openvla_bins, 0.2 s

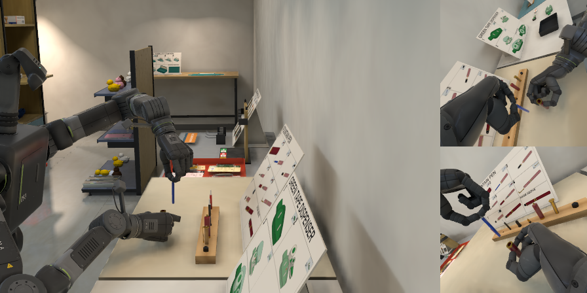R -156 201 1535, 8 8 99, 100 3 -9, 2, tips 18 34 106, 18 59 107, 7 45 63, -10 43 56, -22 41 51. L -127 101 1529, 6 98 20, -57 -13 81, 0, tips 17 -37 106, 19 -52 108, 6 -44 66, -10 -42 59, -21 -40 54. Base. Camera 582, -1 -98 -22

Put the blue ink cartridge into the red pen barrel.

128 128 128 128 128 128 0 128 128 128 128 128 128 128 128 128 128 128 128 128 128 128 112 133 113 126 138 130 0 128 128 128 128 128 128 128 128 128 128 128 128 128 128 128 128 128 128
